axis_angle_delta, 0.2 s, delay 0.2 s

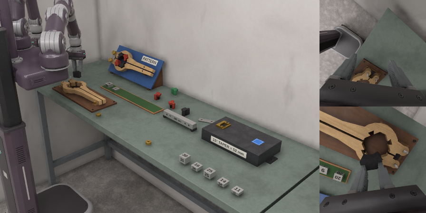R 382 170 127, -1 -2 -100, -58 82 -1, 27. L 253 385 186, -1 0 -100, 90 43 -1, 76. Base. Camera -730 -1776 961, 61 66 -44, 74 -67 0

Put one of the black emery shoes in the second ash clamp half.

right position: 0.3 3.4 -3.0; rotation: 0.07 0.00 1.00 9.8; gripper: 0.0
left position: 0.0 0.0 0.0
base: 0.0 0.0 0.0
